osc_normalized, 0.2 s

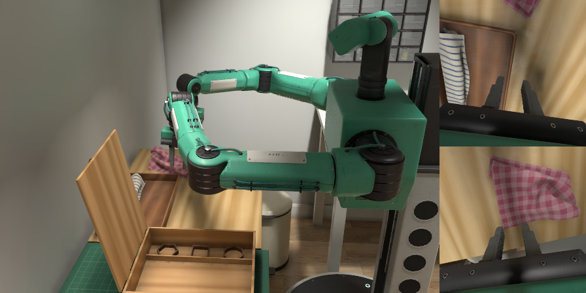R 630 -279 877, 8 3 -100, 100 0 8, 30. L 622 -53 891, 9 9 -99, -100 1 -8, 30. Base. Camera 340 1185 1575, 10 -89 -44, -99 -10 -2

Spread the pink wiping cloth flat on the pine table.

[-0.100, -0.132, -0.043, -0.032, 0.082, 0.000, 0.46, -0.101, -0.144, -0.013, -0.101, 0.085, 0.005, 0.45, 0.000, 0.000, 0.000]
